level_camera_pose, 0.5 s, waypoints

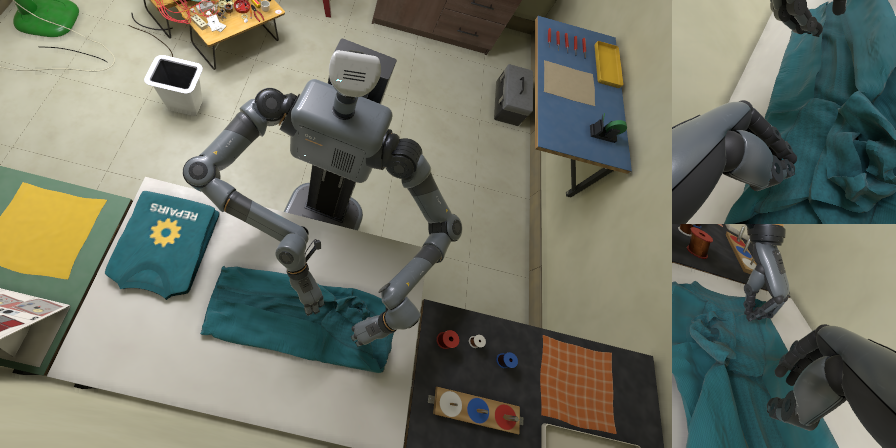R 78 1202 234, 5 99 -9, 49 -11 -87, 26, tips 17 25 123, 25 68 125, 6 68 124, -14 68 121. L 246 1258 142, 4 100 1, 90 -4 43, 0, tips 16 -42 123, 24 -53 125, 6 -51 124, -13 -51 121. Base. Camera 1324, 12 92 38, 99 -13 0
R520801308505599491549489413026t500500500i500500500m500500500r500500500 L562815286504600501590496543000t500500500i500500500m500500500r500500500 B500500500

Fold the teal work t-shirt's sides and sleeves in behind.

R520801309505599491549489413027m500499500r500499500 L563815288503600501592497538020t500515500i502485501m500484502r498487500
